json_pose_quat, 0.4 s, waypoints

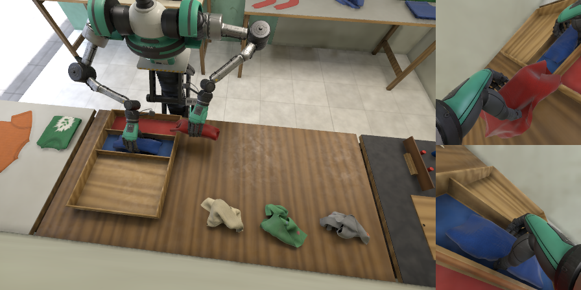R 487 -53 33, 21 1 -98, 98 0 21, 68, tips 17 -9 123, 22 73 126, 4 73 126, -13 73 123, -28 66 109. L 408 256 147, 11 -3 -99, -95 30 -11, 70, tips 18 -2 125, 21 -92 128, 4 -84 127, -13 -83 121, -28 -84 109. Base. Camera 930 423 962, -47 -5 -88, -11 99 1
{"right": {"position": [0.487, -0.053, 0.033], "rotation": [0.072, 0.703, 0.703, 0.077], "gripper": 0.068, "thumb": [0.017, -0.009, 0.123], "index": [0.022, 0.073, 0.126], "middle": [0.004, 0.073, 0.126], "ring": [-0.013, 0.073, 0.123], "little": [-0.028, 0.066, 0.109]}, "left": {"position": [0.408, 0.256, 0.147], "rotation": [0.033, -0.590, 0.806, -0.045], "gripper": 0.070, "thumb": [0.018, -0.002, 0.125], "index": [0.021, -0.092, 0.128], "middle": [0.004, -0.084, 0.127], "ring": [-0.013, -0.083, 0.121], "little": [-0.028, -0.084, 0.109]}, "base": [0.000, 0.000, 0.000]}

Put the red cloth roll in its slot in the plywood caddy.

{"right": {"position": [0.486, -0.054, 0.032], "rotation": [0.066, 0.704, 0.704, 0.069], "gripper": 0.053, "thumb": [0.016, 0.020, 0.126], "index": [0.021, 0.059, 0.123], "middle": [0.004, 0.065, 0.124], "ring": [-0.012, 0.066, 0.121], "little": [-0.028, 0.067, 0.109]}, "left": {"gripper": 0.056, "thumb": [0.016, -0.022, 0.125], "middle": [0.004, -0.067, 0.123], "ring": [-0.013, -0.082, 0.121], "little": [-0.028, -0.085, 0.109]}}
